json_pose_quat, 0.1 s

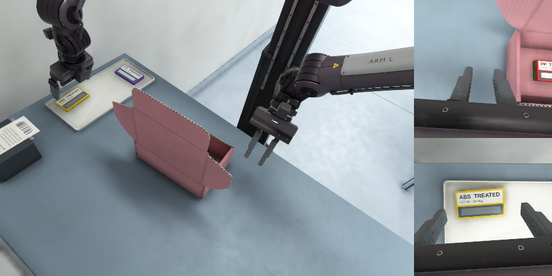R 470 -493 77, -1 -34 -94, -100 1 1, 109. L 403 105 137, 64 -1 -77, -2 -100 0, 30. Base. Camera 852 140 732, -57 -23 -79, -52 84 13
{"right": {"position": [0.470, -0.493, 0.077], "rotation": [0.124, 0.694, -0.699, 0.118], "gripper": 0.109}, "left": {"position": [0.403, 0.105, 0.137], "rotation": [0.002, 0.940, -0.008, 0.341], "gripper": 0.030}, "base": [0.000, 0.000, 0.000]}

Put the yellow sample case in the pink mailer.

{"right": {"position": [0.474, -0.503, 0.076], "rotation": [0.123, 0.691, -0.702, 0.123]}}
